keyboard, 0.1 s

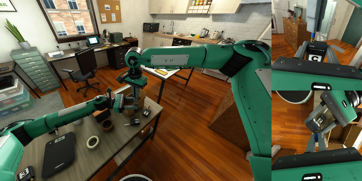R 0 348 378, 3 100 -1, -85 3 53, 9. L -1 404 362, 100 -1 -1, -1 0 -100, 54. Base. Head 0 40. Camera 710, 0 65 76, 100 0 0

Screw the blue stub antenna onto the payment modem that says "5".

R> e2 x1 L> x10
